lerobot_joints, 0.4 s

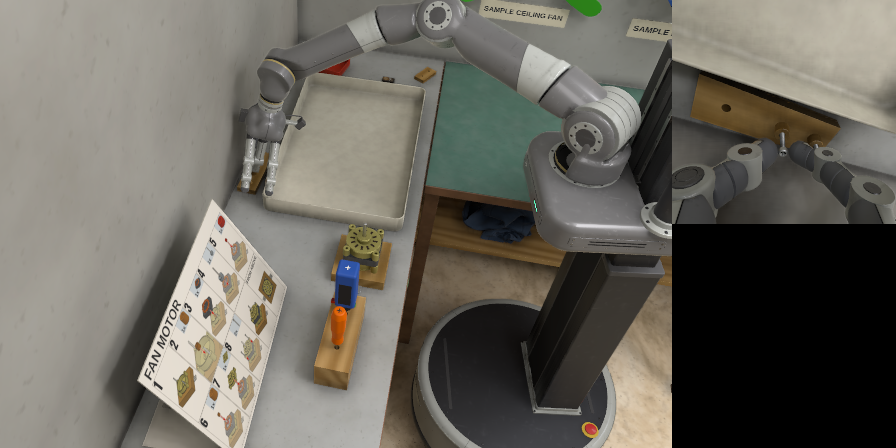R joints 40 74 40 59 -51 53 -119, 795 -233 60, 26 10 -96, -17 98 5, 10, tips 0 -18 176, 30 125 157, 0 15 178, -30 125 157. Torso joints 854. Camera 572 1062 1255, 0 -67 -74, -100 -4 3
{"j1.pos": 40.3, "j2.pos": 74.3, "j3.pos": 40.1, "j4.pos": 59.1, "j5.pos": -51.3, "j6.pos": 53.0, "j7.pos": -119.3, "grip.pos": 6, "thumb_x.pos": 0.0, "thumb_y.pos": -18.1, "thumb_z.pos": 175.5, "index_x.pos": 30.3, "index_y.pos": 125.1, "index_z.pos": 156.6, "middle_x.pos": 0.0, "middle_y.pos": 14.7, "middle_z.pos": 178.2, "ring_x.pos": -30.3, "ring_y.pos": 124.7, "ring_z.pos": 157.0, "t1.pos": 854.3}

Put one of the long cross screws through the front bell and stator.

{"j1.pos": 40.3, "j2.pos": 74.3, "j3.pos": 40.1, "j4.pos": 59.1, "j5.pos": -51.3, "j6.pos": 53.0, "j7.pos": -119.3, "grip.pos": 0, "thumb_x.pos": 0.0, "thumb_y.pos": -14.6, "thumb_z.pos": 174.8, "index_x.pos": 30.3, "index_y.pos": 122.1, "index_z.pos": 159.6, "middle_x.pos": 0.0, "middle_y.pos": 8.0, "middle_z.pos": 175.8, "ring_x.pos": -30.3, "ring_y.pos": 121.7, "ring_z.pos": 159.0, "t1.pos": 854.3}
